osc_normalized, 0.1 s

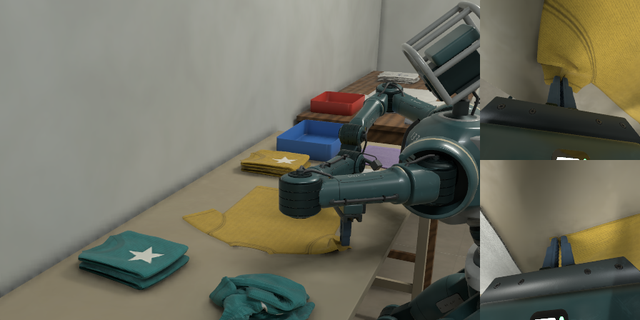R 328 -134 14, 0 -1 -100, 0 100 -1, 7. L 261 135 15, 0 0 -100, 53 -85 0, 3. Base. Camera -97 1527 676, 41 -86 -30, -90 -43 0

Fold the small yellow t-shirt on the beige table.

[0.007, 0.006, 0.018, 0.001, 0.008, 0.001, 0.86, 0.013, 0.002, 0.044, -0.017, 0.009, -0.014, 0.98, 0.000, 0.000, 0.000]
